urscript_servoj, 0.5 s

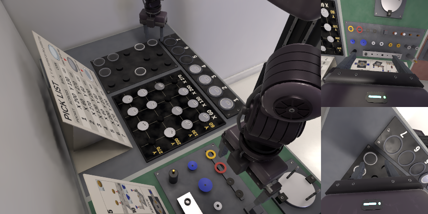R joints 59 90 -112 104 -37 -12 54, 250 -457 59, 0 0 -100, -70 71 0, 60. L joints 101 62 -117 113 -72 -1 139, 417 285 237, 0 0 -100, 0 100 0, 110. Torso joints 945. Base. Camera 658 396 742, -28 -55 -79, -88 47 -2
servoj([1.0226, 1.5657, -1.9604, 1.8222, -0.6463, -0.2023, 0.9445]) # right
rq_move(116) # right
servoj([1.7703, 1.0843, -2.0390, 1.9713, -1.2650, -0.0257, 2.4321]) # left
rq_move(0) # left
set_torso([0.945])
set_base([0.000, 0.000, 0.0000])

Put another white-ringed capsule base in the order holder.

servoj([1.0187, 1.5577, -1.9540, 1.7750, -0.6437, -0.1717, 0.9224]) # right
set_base([0.000, 0.000, -0.0001])
